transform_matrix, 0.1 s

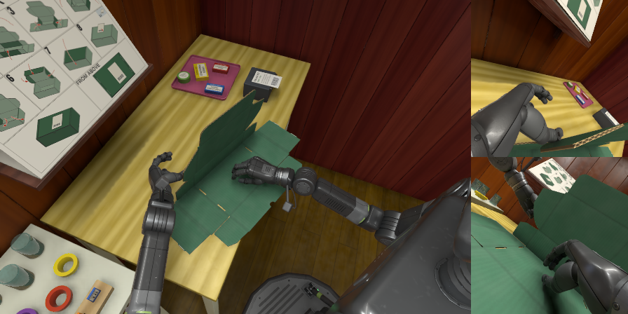R 509 -43 26, 57 37 -73, 61 40 68, 15, tips 14 32 124, 24 62 125, 6 62 125, -10 40 66, -22 39 59. L 615 113 134, 28 -90 -34, -95 -31 3, 63, tips 17 -9 124, 24 -87 126, 7 -87 125, -10 -40 66, -21 -39 60. Base. Camera 144 308 852, 43 -39 -81, -63 -77 4
right matrix: -0.542 0.614 0.574 0.509 0.841 0.400 0.365 -0.043 -0.005 0.680 -0.733 0.026; gripper: 0.015; thumb: 0.014 0.032 0.124; index: 0.024 0.062 0.125; middle: 0.006 0.062 0.125; ring: -0.010 0.040 0.066; little: -0.022 0.039 0.059
left matrix: 0.137 -0.950 0.280 0.615 -0.317 -0.310 -0.896 0.113 0.939 0.034 -0.343 0.134; gripper: 0.063; thumb: 0.017 -0.009 0.124; index: 0.024 -0.087 0.126; middle: 0.007 -0.087 0.125; ring: -0.010 -0.040 0.066; little: -0.021 -0.039 0.060
base: 0.000 0.000 0.000

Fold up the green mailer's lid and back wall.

right matrix: -0.546 0.622 0.562 0.508 0.838 0.406 0.364 -0.042 -0.002 0.670 -0.743 0.017; gripper: 0.034; thumb: 0.018 0.013 0.126; little: -0.021 0.039 0.059
left matrix: 0.127 -0.950 0.284 0.568 -0.359 -0.311 -0.880 0.101 0.925 0.010 -0.381 0.126; gripper: 0.067; thumb: 0.018 -0.006 0.124; index: 0.024 -0.087 0.125; ring: -0.010 -0.040 0.065
